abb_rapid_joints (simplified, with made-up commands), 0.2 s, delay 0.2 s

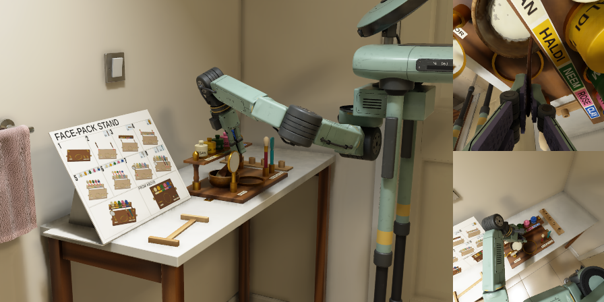R joints -83 104 73 104 47 102 96, 585 133 926, -18 -37 -91, 81 -58 7, 4. Torso joints 543. Base. Camera -208 1742 1324, 45 -87 -22, -89 -46 0
MoveAbsJ [-83.4,104.2,72.6,104.2,46.9,102.2,95.7], v10, fine, tool0;
g_MoveTo 3.7;
Set_torso [543.3];
Set_base [0.0,0.0,0.0];

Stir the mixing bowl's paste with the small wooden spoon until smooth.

MoveAbsJ [-83.6,107.8,73.9,104.6,50.7,102.4,92.4], v80, fine, tool0;
g_MoveTo 0.2;
Set_base [-0.1,0.2,0.0];
